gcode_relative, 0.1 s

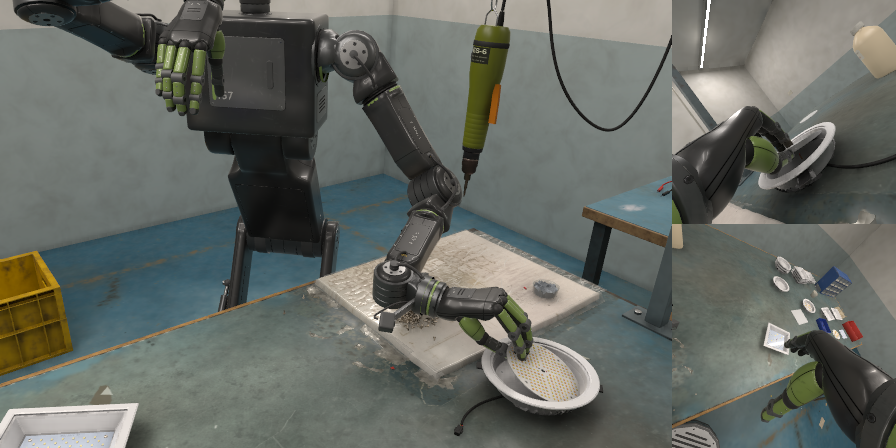R 424 45 406, 0 0 -100, 100 0 0, 96, tips 15 -12 123, 21 106 124, 4 106 125, -13 107 122, -28 104 102. L 487 543 58, 22 72 -66, -22 -62 -75, 0, tips 15 -38 124, 21 -51 124, 4 -52 125, -12 -49 121, -28 -49 109. Camera 1239 382 591, -90 -15 -41, -17 99 2

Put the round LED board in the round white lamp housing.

T2 G91 G1 X0.0 Y-0.3 Z-0.6 A-0.9 B-0.2 C0.0 S0.0
